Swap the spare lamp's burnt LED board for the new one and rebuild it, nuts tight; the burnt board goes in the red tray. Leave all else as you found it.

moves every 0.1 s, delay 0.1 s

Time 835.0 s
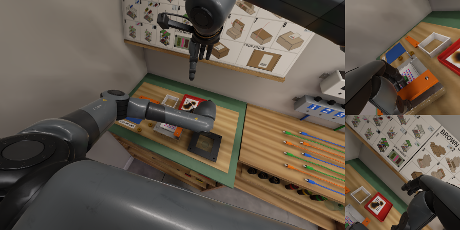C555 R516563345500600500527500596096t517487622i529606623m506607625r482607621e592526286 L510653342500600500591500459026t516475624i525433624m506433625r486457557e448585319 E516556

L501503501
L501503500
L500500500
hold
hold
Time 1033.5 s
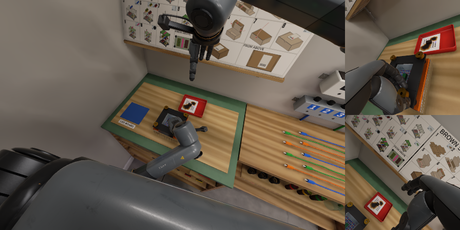C555 R516564345499600500527500596096t517487622i529606623m506607625r482607621e592526286 L503649326500600501535501406018t516470623i525436624m506434624r486457556e440622253 E516556

L502501496
L502501497
L501501498
L500501500
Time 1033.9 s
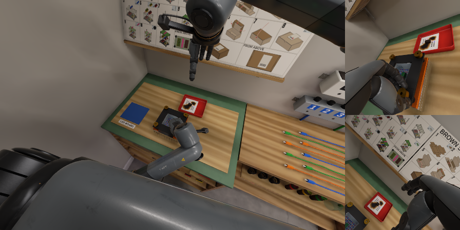C555 R517564345500600500527500596096t517487622i529606623m506607625r482607621e592526286 L504650325500600501534501406018t516470623i525436624m506434624r486457556e440622253 E516556

L499502501
L498502501
L498502501
L499503501
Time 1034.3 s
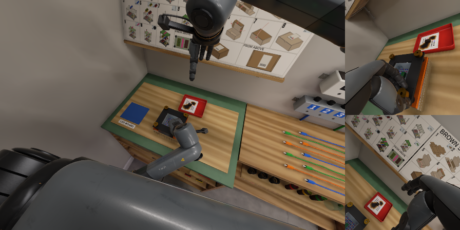C555 R517564345500600500527500596096t517487622i529606623m506607625r482607621e592526286 L504651325500600501534500406018t516470623i525436624m506434624r486457556e440622252 E516556

L499504500
L500504499t502484495
L501504499
L500504500
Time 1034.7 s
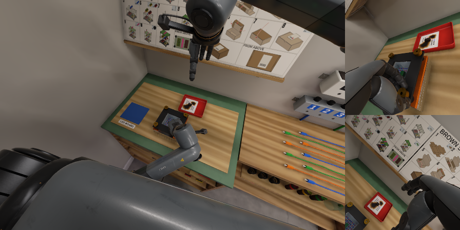C555 R516564345499600500527500596096t517487622i529606623m506607625r482607621e592526286 L504653325500600501535501406018t516469623i525436624m506434624r486457556e439622252 E516556

hold
hold
hold
L500502498499524500500e470496507
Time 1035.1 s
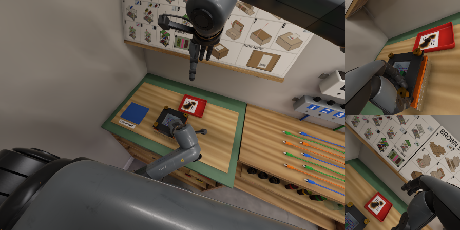C555 R517564345500600500527500596096t517487622i529606623m506607625r482607621e592527286 L504653326500600501534501406018t517470623i525436623m506434624r486457556e439622252 E516556

L499501497499547500500
L497501497499556500500t502486495i500505499e436481520
L496501498500557500500
L496502499500557499500t501487496
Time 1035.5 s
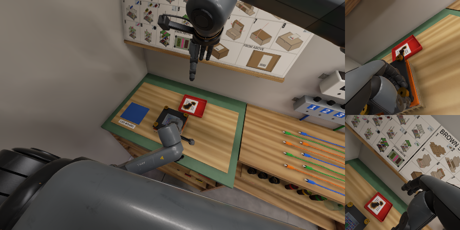C555 R517564345499600500527500596096t517487622i529606623m506607625r482607621e593527286 L503653325499600500469500405018t518469623i525435624m506434624r486457556e421618258 E516556

L496502500499557499500t500488496e448456550
L496501500499555500500m500508498
L496501500499553500500t500488497
L496501500499552500500
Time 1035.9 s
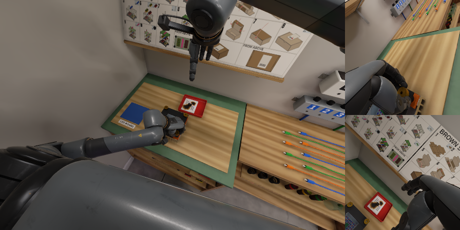C555 R517564345500600500527500596096t517487622i529606623m506607625r482607621e592527286 L502653325500600500405500469018t518469622i525435624m506433624r486457556e398594285 E516556

L497501500499552500500e505460552
L497502500499552500500
L498501500499554500500
L498501501499556500500
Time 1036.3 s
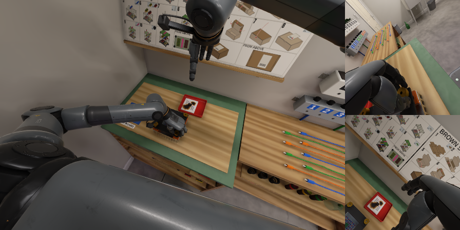C555 R516564345500600500527500596096t517487622i529606623m506607625r482607621e592526286 L502652326500600501411499546018t517469623i525435624m506433624r486457556e404582305 E516556

L498502502499557500500
L498502503499557500500
L498501503500557500500
L499502503500557501500
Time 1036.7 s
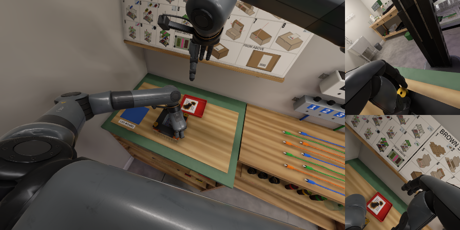C555 R516564345500600500527500596096t517487622i529606623m506607625r482607621e592526286 L502653327501600500477500597018t517469623i525435624m506433624r486457556e423582317 E516556

L500502503500557501500
L500502502500557501500e541490514
L501502501501554500500e537478516
L500502501501537501500e525479512
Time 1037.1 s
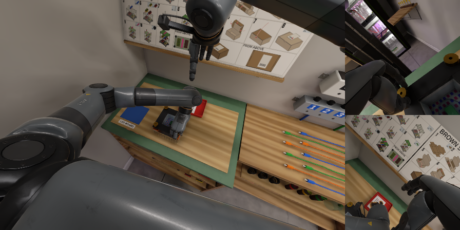C555 R516564345500600500527500596096t517487622i529606623m506607625r482607621e592526286 L503653328501600499557500582018t517469623i525435624m506434624r486457556e441577324 E516556

hold
L499502501500503500500
L498502501500500500500
Lt501489497i500504499m500507498
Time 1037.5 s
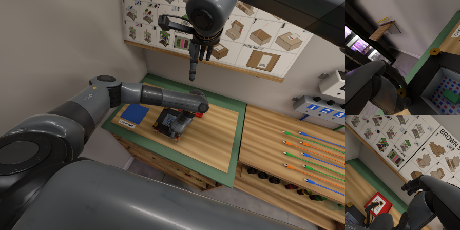C555 R516564345500600500527500596096t517487622i529606623m506607625r482607621e592527286 L503653328500600499568501573018t517470623i525436624m506434624r486457556e444574325 E516556

L499501500t501495499i500502500m500503499
L499500499501499500500t501500500i500499500m500499500
L498499498501498500500t500501500i500499500
L498498498500496500500t500501500i500498500m500498500
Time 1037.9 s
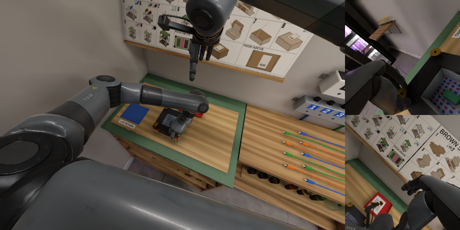C555 R516564345499600500527500596096t517487622i529606623m506607625r482607621e592527286 L502652327500600500567500574022t517472623i525435624m506433624r486457556e443574325 E516556

L499497498500479500500t500501500i500497500m500497500
L500496498500457500500t500503499i500495500m500495500r500500501
L499497499500445500500t500505499r500501505e464502493
L499498499500442500500t500505500i500496501
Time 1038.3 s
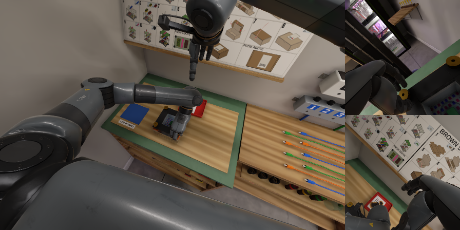C555 R516564345499600500527500596096t517487622i529606623m506607625r482607621e592527286 L502651327500600500519500598030t517476623i526430624m506428624r486457558e433575323 E516556

L500498498500441500500r500501505
L501498497500441500500r500501505e451498482
L502499498500441500500r500501505
L503499498500442500500r500501504
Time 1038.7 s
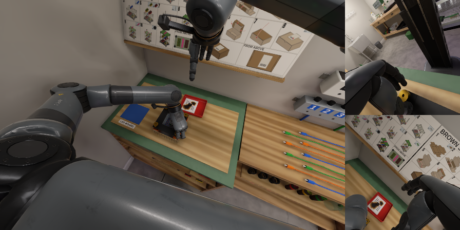C555 R517564345499600500527500596096t517487622i529606623m506607625r482607621e592526286 L502651326499600500435499576035t516480623i526428625m506428624r487459565e413574315 E516556

L503499499500446499500
L502500500500450499500t500499500
L501500501500453499500
L501499501501455499500
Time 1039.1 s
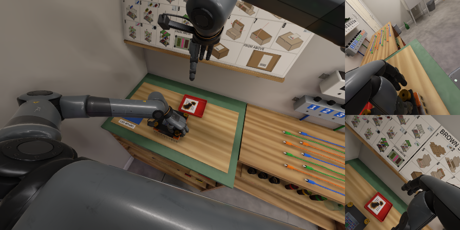C555 R517564345499600500527500596096t517487622i529606623m506607625r482607621e592526286 L503651326499600499401499510035t517479623i526428625m506428624r487460567e400575305 E516556

L501499501501453499500e487537459
L500499501501449500500
L500499501501446500500
L501499500501443500500
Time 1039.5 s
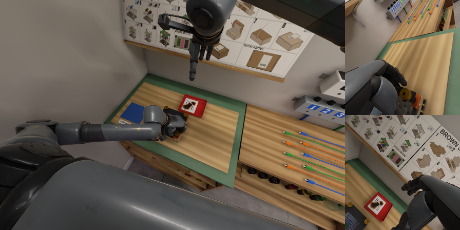C555 R517564345500600500527500596096t517487622i529606623m506607625r482607621e593526286 L503651326499600498420498440035t517479623i526428625m506428624r487460567e398594286 E516556

L502500500501441500500
L502501500502440500500
L502501500501441501500e559540471
L502502502500441501500
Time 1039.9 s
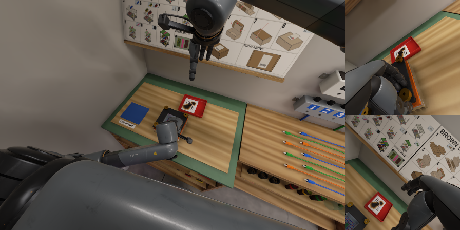C555 R517564345500600500527500596096t517487622i529606623m506607625r482607621e592526286 L503652326501600499496499400035t516479623i526428625m506428624r487460567e418615270 E516556

L501501502501457501500
L501500500501481501500
L500500500
hold
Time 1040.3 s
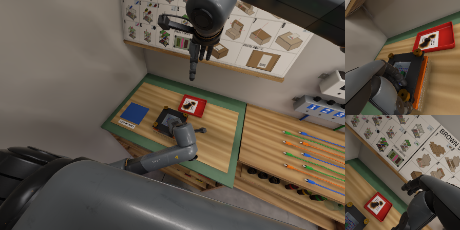C555 R516564345499600500527500596096t517487622i529606623m506607625r482607621e592526286 L503652326500600499535499406035t517479623i526428625m506428624r487460567e431620266 E516556

Li500502499
Lt500494500i499506499m500506500
Lt500490500i500505500m500510500
L500500501500501500500t500496500i500504500m500504500
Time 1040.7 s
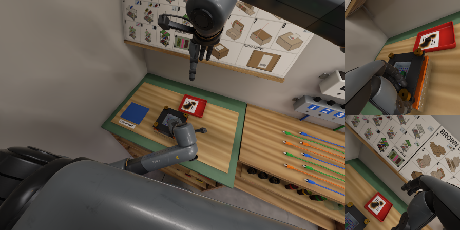C555 R516564345499600500527500596096t517487622i529606623m506607625r482607621e592526286 L503652326500600500534500406025t516474624i525432624m506433624r487460567e431620266 E516556

L499500501500502500500t500501500i500504500m500505500
Lt501500500i500502500m500501500
L499500500501501500500t501492498m500503499r500500499
L500500500501516500500t501485497i500504499m500504498r500500497e479493507
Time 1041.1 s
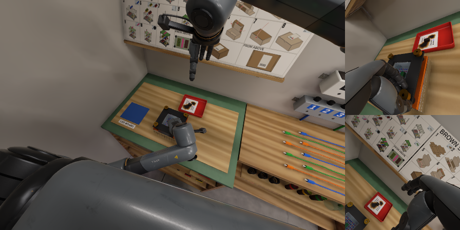C555 R517564345500600500527500596096t517487622i529606623m506607625r482607621e592526286 L503652326500600500532500405022t517475624i525435624m506436624r487460566e430619266 E516556

L500499499500540500500t501481495i500506498m500506497
L498499499500555500500t501483495r500500497e440471521
L497499501500559499500t501483495i500506498m500508497r500500497
L497499502500559499500r500500497e448452535
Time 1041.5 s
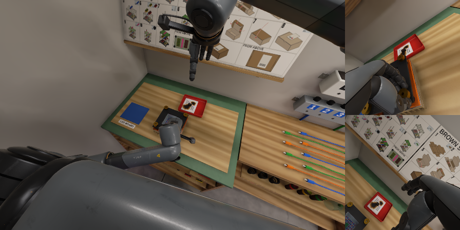C555 R517564345499600500527500596096t517487622i529606623m506607625r482607621e592527286 L503652326500600500461500408018t518471623i525436624m506436624r487459562e408608275 E516556

L498499503500559500500r500500497
L498499502500557500500r500500497
L498499502500553499500
L499499501500550499500r500499498
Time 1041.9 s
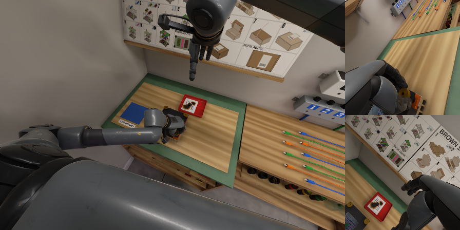C555 R517564345500600500527500596096t517487622i529606623m506607625r482607621e592526286 L502652326499600500405499469018t518471623i525436624m506437624r487459559e396585294 E516556

L499499500499546499500
L500499499499545500500t499485496r500499499
L500499498499545500500
L500498498499548500500r500499499
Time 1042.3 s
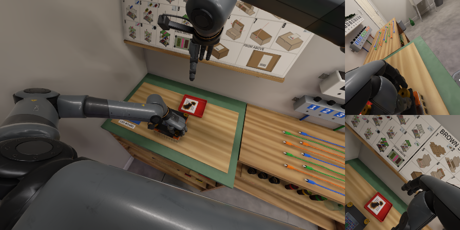C555 R516564345500600500527500596096t517487622i529606623m506607625r482607621e592526286 L502652326500600501407499536018t517471623i525436624m506436624r487458557e404570311 E516556

L499499499499553500500
L499499500499557500500
L499499501499558500500
L499499501500558500500
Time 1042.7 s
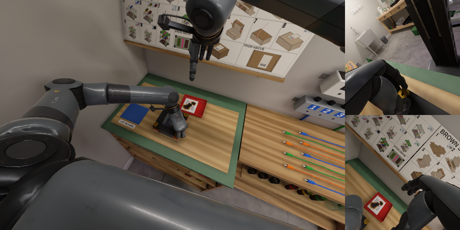C555 R516564345500600500527500596096t517487622i529606623m506607625r482607621e592526286 L502652326500600500465500594018t516471623i525437624m506436624r486457557e421573320 E516556

L499499501500558500500e547499515
L499499501500559500500
L499500501501559501500
L499500500501547501500e528494505
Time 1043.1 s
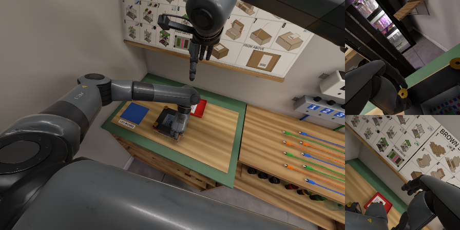C555 R516564345500600500527500596096t517487622i529606623m506607625r482607621e592526286 L502652327501600500551500586018t516471623i525437624m506436624r486457557e440572325 E516556

L499499500500524501500
hold
hold
hold
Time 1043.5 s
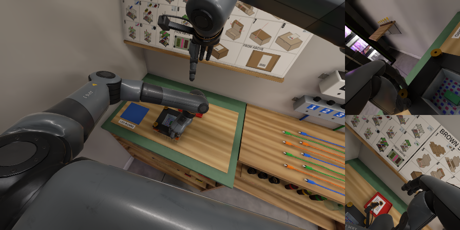C555 R516564345499600500527500596096t517487622i529606623m506607625r482607621e592527286 L503652327500600499568501573018t516472623i525437624m506436624r486457557e444571326 E516556

L498500499501499500500t501491498i500503499m500505498
L499500500501498500500t500499500i500501500m500501500
Lt500501500i500499500m500499500
L499499500500494500500t500501500i500498500m500498500
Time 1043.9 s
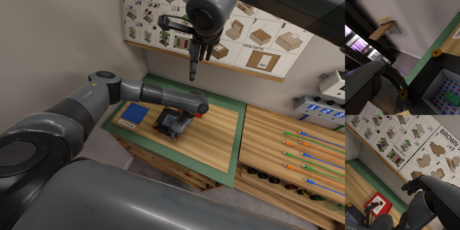C555 R516564345499600500527500596096t517487622i529606623m506607625r482607621e592527286 L502652327500600500567500574021t516473624i525437624m506435624r486457557e444571326 E516556

L499499500500476499500t500501500i500497500m500498500
L499498500500456499500t500502500i500497500m500497500
L499497499500447500500t501506500i501494501m500494500r500501503e465502494
L499498499500446500500t501505500r500501505
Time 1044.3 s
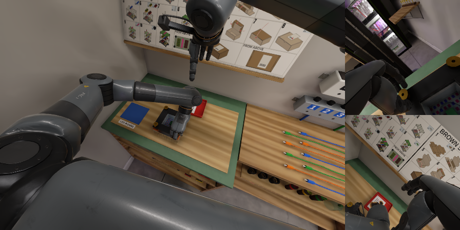C555 R517564345499600500527500596096t517487622i529606623m506607625r482607621e592527286 L502651327500600500518500598028t516476624i525432624m506431624r487458557e433572324 E516556

L500499499500447500500t501503500i500496500r500501505
L501499498500446500500i500498500r500501506e456498485
L502499497500446500500i500498500m500499500r500501505
L502499498500446499500
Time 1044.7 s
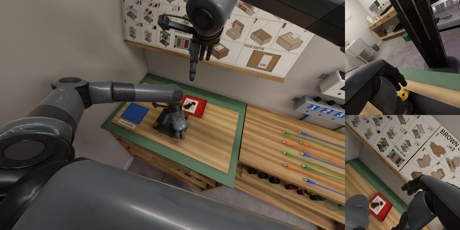C555 R517564345499600500527500596096t517487622i529606623m506607625r482607621e592526286 L502651327499600501449499586034t517479624i526428624m506428624r487459564e420572320 E516556

L501500498500449499500
L501501499500452499500r500500501
L501501500500456499500
L501500501501459499500
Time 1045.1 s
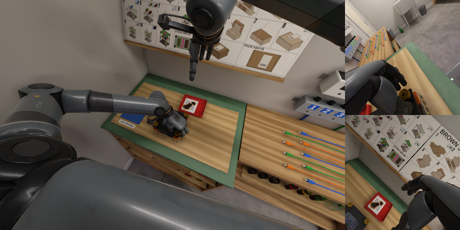C555 R517564345499600500527500596096t517487622i529606623m506607625r482607621e593526286 L503651326499600500404499529036t517479624i526427625m506427624r487460566e404570311 E516556

L500499502501459499500
L500498501500458499500
L500499500501454499500
L501499501501449499500
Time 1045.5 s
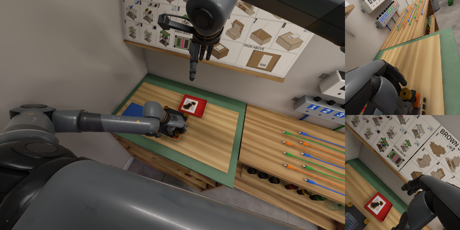C555 R517564345499600500527500596096t517487622i529606623m506607625r482607621e592526286 L502651327499600499409499458036t517480624i526427625m506427624r487460567e396584294 E516556

L501499500501447500500
L501500499501446500500
L502501500501445500500
L502501500501446500500
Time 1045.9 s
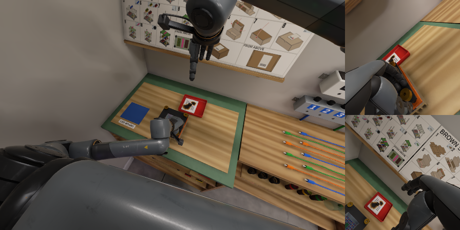C555 R517564345500600500527500596096t517487622i529606623m506607625r482607621e592526286 L503652326500600499468499405036t517480624i526427625m506427624r487460567e408607277 E516556

L501501501501446501500
L501502501501450501500e556525484
L501501500500469501500
L501500500500489501500
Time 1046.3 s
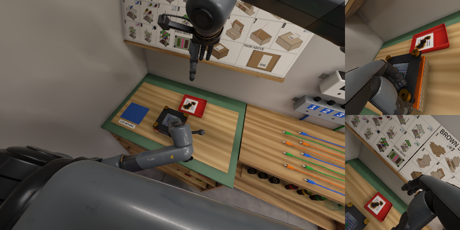C555 R516564345500600500527500596096t517487622i529606623m506607625r482607621e592527286 L503653327501600500531500405036t517480624i526427625m506427624r487460567e426617270 E516556

hold
hold
hold
hold
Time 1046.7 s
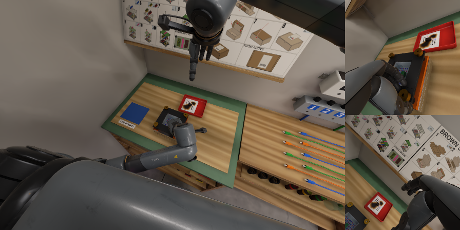C555 R517564345500600500527500596096t517487622i529606623m506607625r482607621e593527286 L503652327500600500535500406036t517480624i526427625m506427624r487460567e430618270 E516556

Lt500494500i500505500m500505500
L500500500500501500500i499510500m500510500
L499500500500502500500t500495500i500505500m500505500
Lt500500499i500505500m500505500
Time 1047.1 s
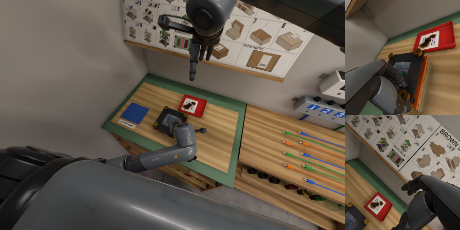C555 R516564345499600500527500596096t517487622i529606623m506607625r482607621e592527286 L503652327500600500533500406024t517475624i525435625m506435625r487460567e429618270 E516556

L499500500501501500500t500497499i500501500m500500499
L500500500501505500500t501491498i500503499m500503499r500500498
L500499499500524500500t501485497i500505498m500504498r500500497
L499499499500544500500t501483496i500506498m500506498r500500497e450478515
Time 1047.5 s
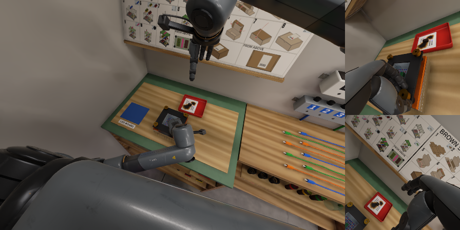C555 R516564345499600500527500596096t517487622i529606623m506607625r482607621e592527286 L503653326499600500518500402020t517473623i525437624m506436624r487460565e423617271 E516556

L498499500500552499500t501484495i499507498m500507497r500500497
L498499501500554499500t501484496r500500497e447460526
L498499502500555500500m500507498r500500497
L498499503500555500500t500485496r500500497
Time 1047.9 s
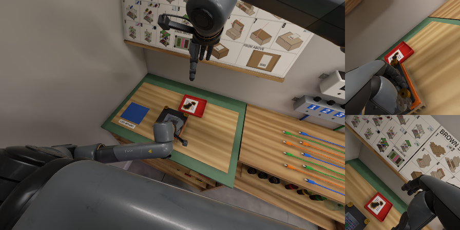C555 R517564345500600500527500596096t517487622i529606623m506607625r482607621e592526286 L503652326499600500441500419018t518472623i525437624m506437624r487460561e402600282 E516556

L498499502500554500500e477443543
L498500502500550499500r500499497
L498500501499546499500
L499500500499542500500
